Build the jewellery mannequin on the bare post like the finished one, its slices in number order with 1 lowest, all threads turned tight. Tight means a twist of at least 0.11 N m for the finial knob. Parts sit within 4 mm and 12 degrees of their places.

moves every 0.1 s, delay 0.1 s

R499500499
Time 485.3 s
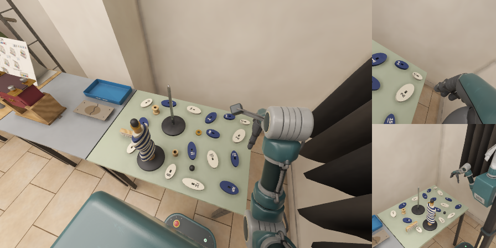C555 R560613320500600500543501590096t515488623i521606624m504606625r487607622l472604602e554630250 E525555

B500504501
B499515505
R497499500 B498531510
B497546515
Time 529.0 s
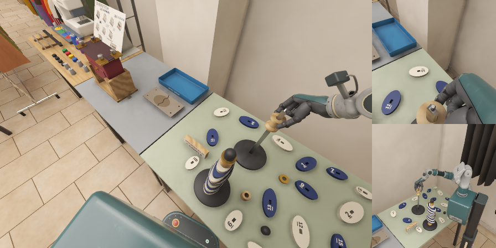C555 R575602323451586490513519597019t515523624i515568625m507545563r490543556l478542551e619577229 E525555

R499554500
R499554500
R499554500
R499552500
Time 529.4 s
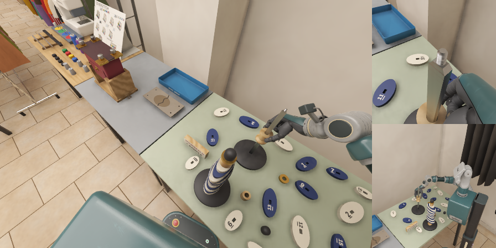C555 R575624323450586490513519597019t515523624i515568625m507545563r490543556l478542551e617585224 E525555

R499550500
R499543500
R499535499
R499526499
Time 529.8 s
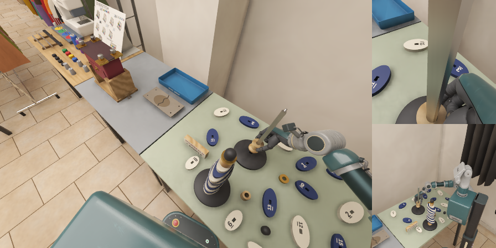C555 R575643323450586490513519597019t515523624i515568625m507545563r490543556l478542551e613592223 E525555

R499518500
R499509500e500500501
hold
hold
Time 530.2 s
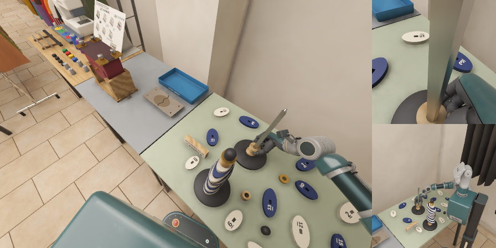C555 R574650323450586490513519597019t515523624i515568625m507545563r490543556l478542551e612595223 E525555

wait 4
R500499500
hold
hold
hold
R499501500
R499503500
R499505499
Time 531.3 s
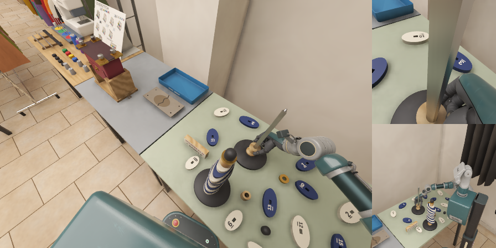C555 R575650323450586490514519597019t515523624i515568625m507545563r490543556l478542551e612595224 E525555

R499505499
R499505499
R499505500
R499499499
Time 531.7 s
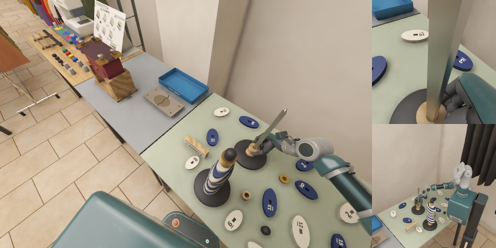C555 R575652323450586490514519597019t515523624i515568625m507545563r490543556l478542551e612595223 E525555

Rt502519495i502485496
hold
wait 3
Rt502511498i501490498
Rt500503500i500497500
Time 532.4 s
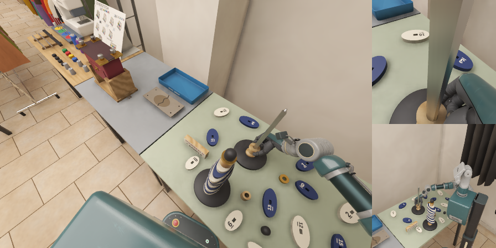C555 R575652323450586490514519597017t514524623i515567624m507545563r490543556l478542551e612595223 E525555

Rt500499500i500501500
Rt500499500i500501500
Rt500498500i500501500
Rt500498500i500502500
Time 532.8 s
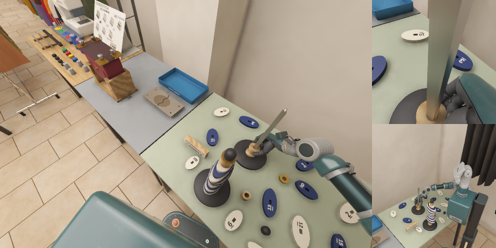C555 R575652323450586490514519597020t514522624i515570625m507545563r490543556l478542551e612595223 E525555

R499499500t500493500i500508500m500499503r500499502l500499501
Rt501489500i500513500m500499507r500497503l501497503
Rm500498507r500498506l500499504
Rm500499507r500499504l500499503
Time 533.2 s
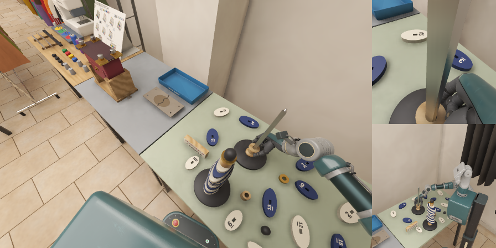C555 R575652323450586490514519597033t514514624i515580625m507544567r490541558l478540553e612595223 E525555

Rm500500505l501499506
Rr500500502
Rr500500502
Rr500500502
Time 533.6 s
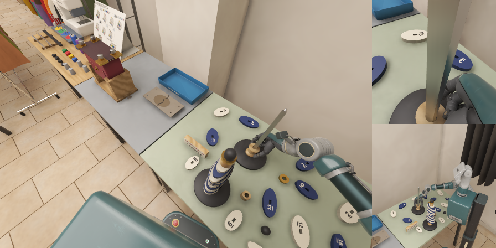C555 R575652323450586490514519597038t515510624i515583625m507543573r490540562l479539558e612595223 E525555

Rr500500502
Rr500500502
Rm500500501r500500502
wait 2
R504493502500497499500t500497500i500503500
R511488505501493499500t500496500i500505500
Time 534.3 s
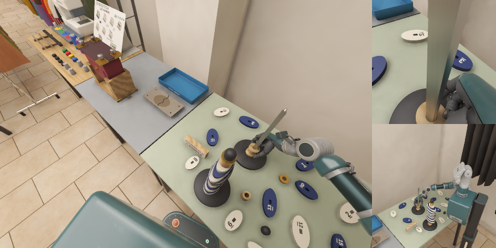C555 R575652323450586490514519597038t515510624i515583625m507544574r490540566l479539559e612595223 E525555

R524490509502487497500
R534499510502482496500
R545505508504479495500
R550508503505479495500
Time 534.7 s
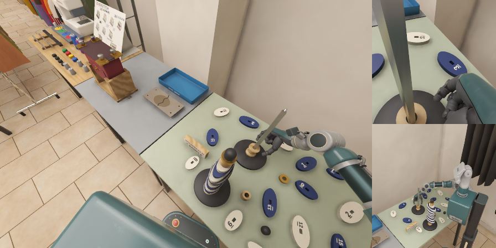C555 R586649326457588483494516598044t515507624i515588625m507544574r490540566l479539559e612594230 E525555

R553507494506481495500
R553506488506484494500
R553504484506486494500
R553502483507488494500
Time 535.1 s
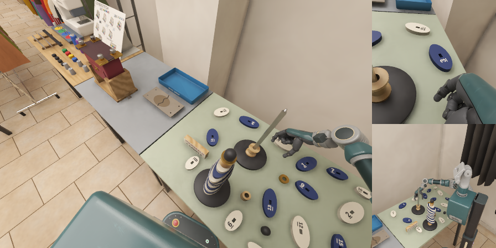C555 R606652324466592480473510596044t515506624i515588625m507544574r490540566l479539559e611593233 E525555

R550497480507490495500
R545493478507493495500
R535494477506497496500e507491491
R525499479505499497500
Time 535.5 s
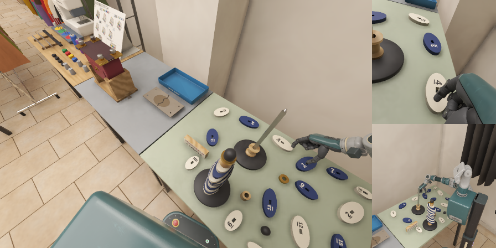C555 R627652317474596485460503592044t515506624i515588625m507544574r490540566l479539559e612591233 E525555

R514507486
R505513493501500498500
R500511498
hold
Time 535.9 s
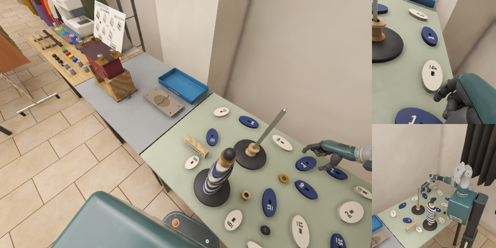C555 R634654312477597490459500591044t515506624i515588625m507544574r490540566l479539559e613590231 E525555

hold
hold
R498507499
R497515500
R497517500
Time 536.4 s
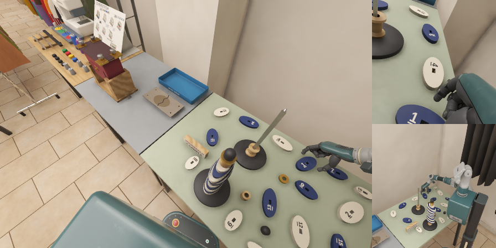C555 R634658311478597490460500591044t515506624i515588625m507544574r490540566l479539559e612592232 E525555

R497512500
R498506499
R498502499
hold
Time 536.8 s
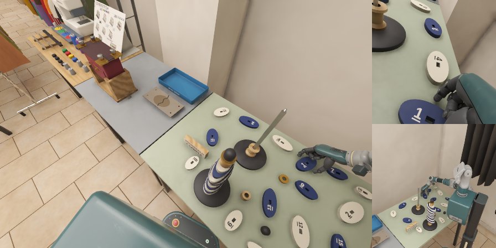C555 R634662312478597490459500591044t515506624i515588625m507544574r490540566l479539559e611593233 E525555

hold
R499500499
R499502499
R498503499
R498503500
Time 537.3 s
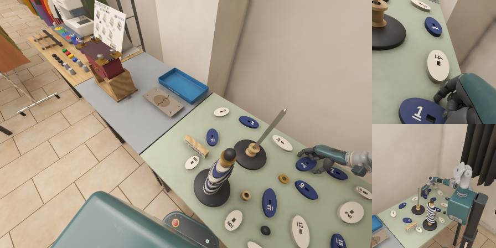C555 R634663312478597490460500591045t515506624i515588625m507544574r490540566l479539559e611593233 E525555

R498499499
Rt500500501
hold
hold
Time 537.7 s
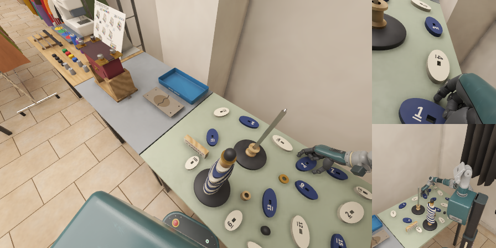C555 R634663312478597490460501591045t515506625i515588625m507544574r490540566l479539559e611593233 E525555

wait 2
R499500499501501501500t500501500i500495501
Rt500503499i500494500
Rt500503500
Rt500504500i500496500
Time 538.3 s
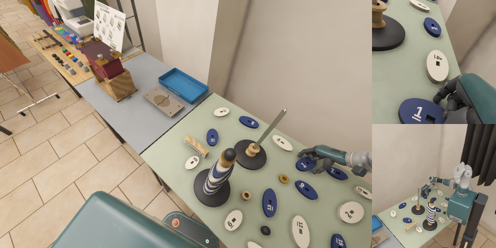C555 R634663312477597490460500592042t515506625i515584626m507544574r490540566l479539559e611594233 E525555

Rt500505500i500495500
Ri500495500
Ri500495500
Rt499505500i500495500
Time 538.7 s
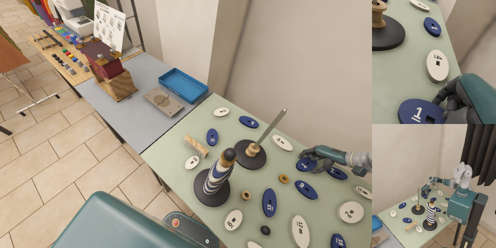C555 R634663311477597490460500592037t516509624i515578625m507544574r490540566l479539559e611594233 E525555

Ri500500501
Rt500508500i501494499m500500499
Rt500515499i501487498m500500497r500500497l500500498
Rt501522497i502479495
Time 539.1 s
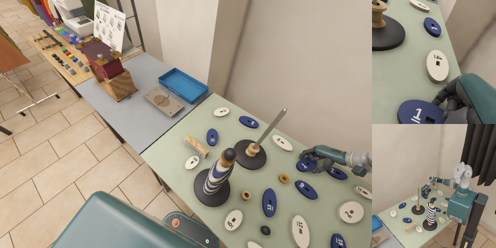C555 R634663312477597490460500592035t515510624i515575625m507544573r490540565l479539559e611594233 E525555

Ri502481496m500500497r500500497l501500497
R498498500t501524497i502480496m500500497r500500497l501501497
R496490503501501500500t501523497m500500497r500500497
R493481507501504500500m500500497r500500497l500500498
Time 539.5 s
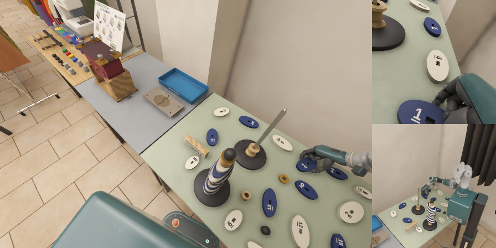C555 R634663312477597490460500592033t515511624i515575625m507544570r490540562l479539556e611594233 E525555

R485479517500510500500i503479495m500500497r500500497l500500498
R477484528500517500500
R469493537500523500500m500500497r500501497l500501498
R466499540500527500500
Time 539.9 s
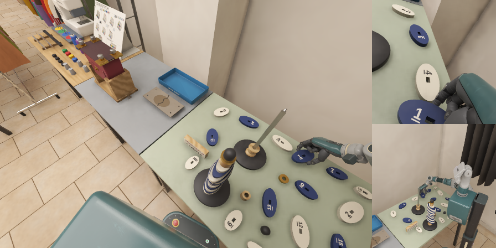C555 R628656320476597494476500597033t515511624i515575625m507544567r490540559l479540553e612593229 E525555

R466502536501528500500m500500497l500501498
R469500530501529500500
R473496521501529501500m500501498r499501499l500501499
R475492516501529501500
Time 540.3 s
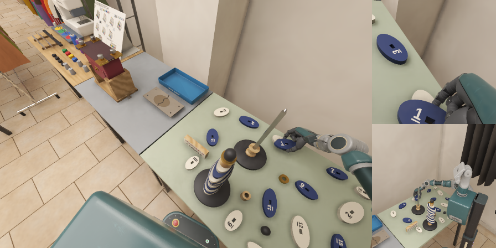C555 R615657334476597504516500599033t515511624i515575625m507544563r490541557l479541551e611594229 E525555

R478488510500529501500
R480483506500530500500r500502499
R483477502500530500500e496506502
R485472499500530500500
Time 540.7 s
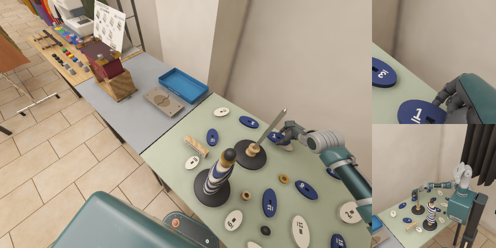C555 R607651338479597514554500584034t515511624i515575625m507545563r490543556l478541551e610597228 E525555

R487464495500529500500
R487457493500528500500
R489449491500525500500
R491444491500521500500
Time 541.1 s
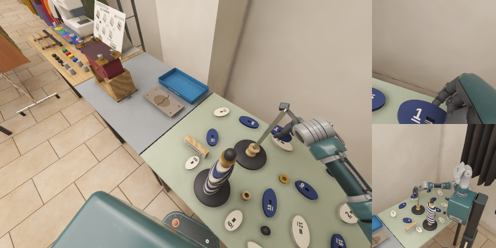C555 R602633336487597522584499554034t515511624i515575625m507545563r490543556l478541551e609598232 E525555

R492442491499516500500e504486519
R493441491499511500500
R493441490499506501500
R492442489
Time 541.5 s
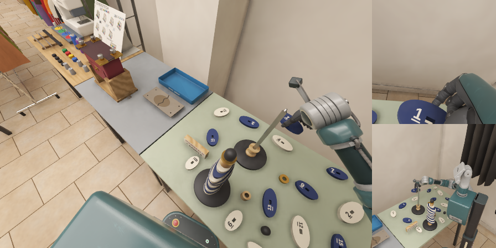C555 R600613333491597524592499539034t515511624i515575625m507545563r490543556l478541551e610594237 E525555

R490443486499497500500
R487445482499492500500e510476504
R483450476499486500500e514472493
R478456470500481500500e519464479
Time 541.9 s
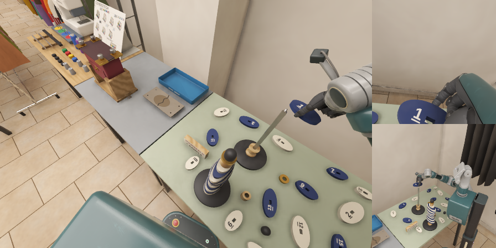C555 R596590327489597523590499544034t515511624i515575625m507545563r490543556l478541551e612586241 E525555

R473468465500477500500e519465468
R471479463500474500500e515477462
R472491467499476501500e509490465
R476497473499479501500
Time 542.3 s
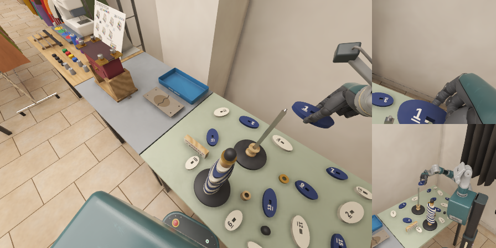C555 R586579313484597519571498570034t515511624i515575625m507545563r490543556l478541551e619574231 E525555

R481503481500485501500
R487505487500490500500
R493504493500494500500
hold
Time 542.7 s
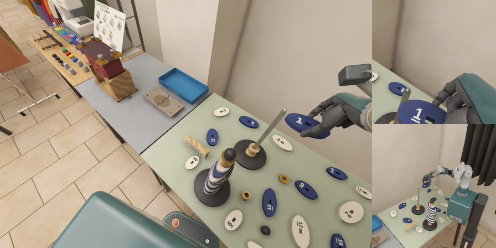C555 R579580306480597515557499582034t515511624i515575625m507545563r490543556l478541551e621573222 E525555

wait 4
R498500500
hold
hold
R498500499
hold
R498499501
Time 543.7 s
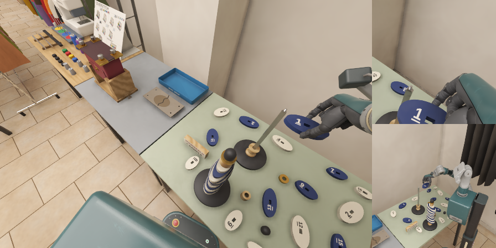C555 R579581306479597515556499583034t515511624i515575625m507545563r490543556l478541551e621573221 E525555

R496498511
R493498524
R491499534
R490500537
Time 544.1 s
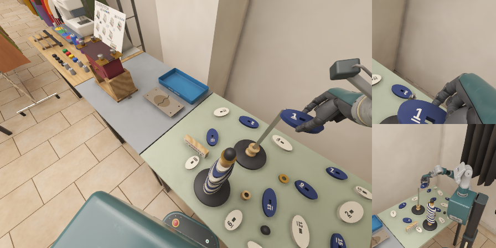C555 R578580312479597515556499583034t515511624i515575625m507545563r490543556l478541551e620574227 E525555

R492501531
R494501521500500500500
R496500510
hold
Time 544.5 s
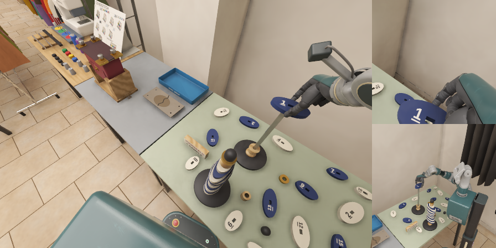C555 R575581323479597514556500583034t515511624i515575625m507545563r490543556l478541551e617576240 E525555

R498499500
hold
hold
R499502499
R499504499
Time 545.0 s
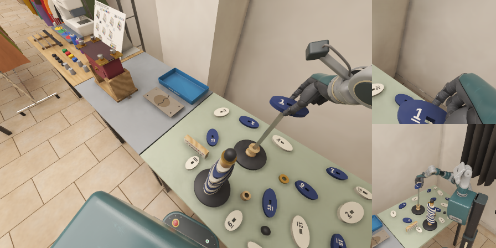C555 R575581324479597514556500583034t515511624i515575625m507545563r490543556l478541551e616577241 E525555

R498506498
R498506499
R498506499
R499505500
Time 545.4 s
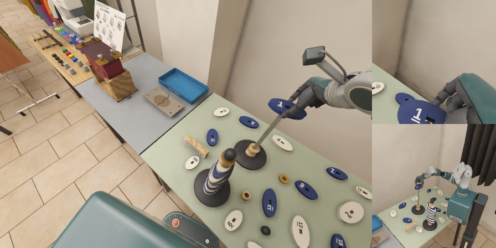C555 R575583324479597514556500583034t515511624i515575625m507545563r490543556l478541551e616578240 E525555

R499505500
R499506500
R498506499
R498505499
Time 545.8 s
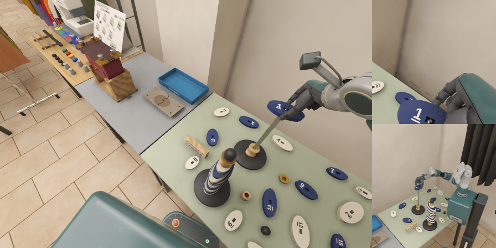C555 R575586324479597514556500583034t515511624i515575625m507545563r490543556l478541551e616579239 E525555

R498503499
hold
hold
R499506499502500503500
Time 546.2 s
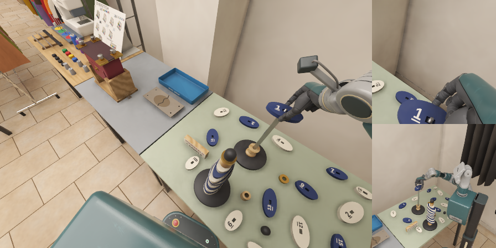C555 R575587324479597514556500583034t515511624i515575625m507545563r490543556l478541551e616580238 E525555

R500513499505500506500
R501520498507500510500
R501521498508500512500
R501521498507500511500
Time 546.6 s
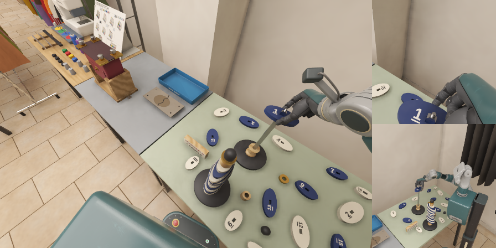C555 R575593324469593521556500583034t515511624i515575625m507545563r490543556l478541551e617583231 E525555

R500519499506500508500
R500524499
R499533499501500502500
R499544500e496511484
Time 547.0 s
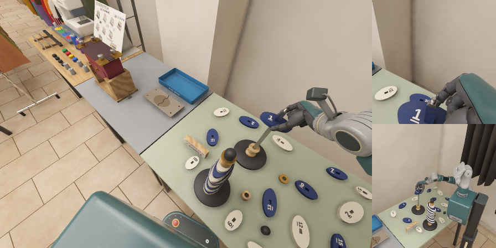C555 R576602324461588527556500583034t516511624i515575625m507545563r490543556l478541551e616587221 E525555

R499550500e494513484
R499553500e492515486
R498554499e490517487
R498553499e490517490
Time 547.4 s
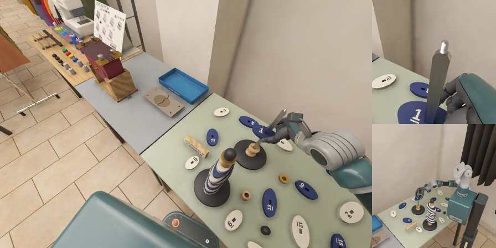C555 R576622324460588526555500583034t516511624i515575625m507545563r490543556l478541551e613593215 E525555

R499549500
R499541500
R499533500
R498523499
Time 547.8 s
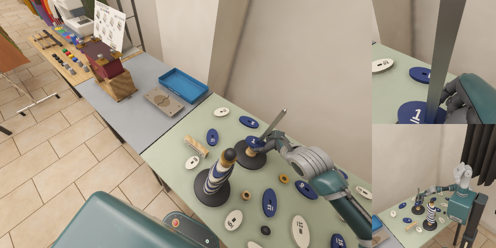C555 R575641324460588526555500583034t515511624i515575625m507545563r490543556l478541551e609600212 E525555

R498516499t500517498i502484497
R499509499t500506500i501495500
R499504500t500499500i500501500
Rt500499500i500501500
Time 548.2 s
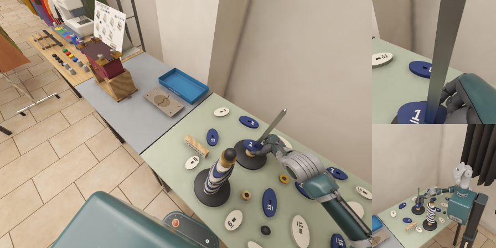C555 R576647324460588527556500583036t516510624i515576626m507545563r490543556l478541551e607602211 E525555

Rt500498500i500502500
Rt500498500i500502500
Rt500496500i500506500m500500502r500499501l500499501
Rt499498500i500507500m500499506r500499502l501498503
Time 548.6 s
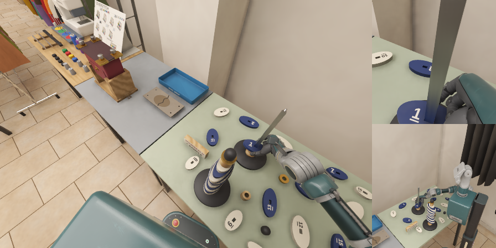C555 R575647324460588527556500583039t516508624i515578626m507545563r490543556l478541551e607603211 E525555

Rt499500500i500505500m500498507r500498506l501498505
Rt499503500m500499507r500499504
Rt500503500m500500506r500499507
Rr500499505l500500502
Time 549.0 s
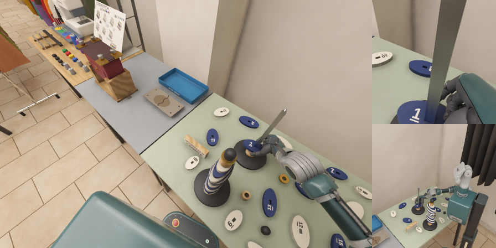C555 R575647324460588527556500583041t515508624i515584626m507543571r490541561l479539556e607603211 E525555

hold
Rr500500502l500500502
R499499500r500500501
Rl500500502 E493501
E471504
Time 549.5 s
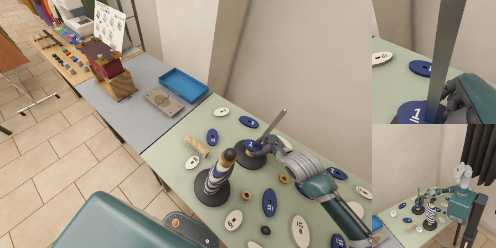C555 R575647324460588526555500583040t515509624i515584626m507544574r490540566l478539558e607603212 E525555

R499499499 E439508
Rt500501500 E404513
E376517
E358520
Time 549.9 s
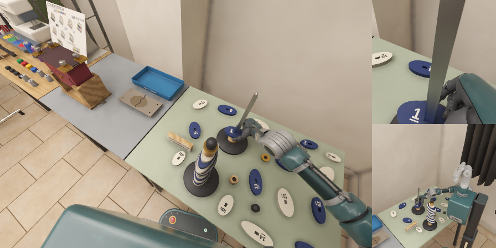C557 R551646340455588516533500594040t515509624i515584626m507544574r490540566l478539559e609602239 E511557

E354521
E363519
E387516
E421511
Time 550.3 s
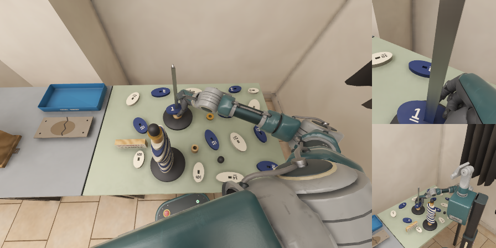C562 R483645351453588488475500597040t515509624i515584626m507544574r490540566l478539559e588600299 E478561

hold
hold
hold
hold
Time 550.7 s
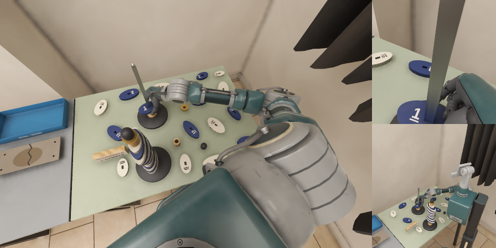C563 R459644345457588479456500590040t515509624i515584626m507544574r490540566l478539559e573600316 E466563

hold
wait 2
R499494499501504500500t500495500i500505500
R499488498501509500500
R500487498500515500500
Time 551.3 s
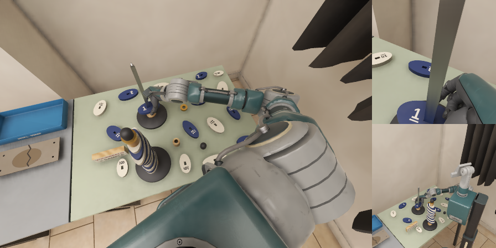C563 R459644345457588480457500590041t515508624i515585626m507544574r490540566l478539559e572600316 E466563

R502490498500521499500
R504493498500525499500e488519490
R506494499500528500500e485520489
R508497500500528500500e484520488
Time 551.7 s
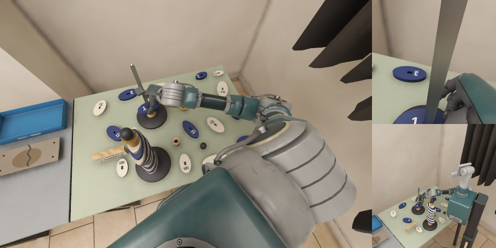C563 R460639345453588494488500599047t515504624i515589626m507544574r490540566l478539559e567608311 E466563

R511498501500528500500e482520487
R516499502500528500500e484517488
R522499504500529500500
R530499506500529499500
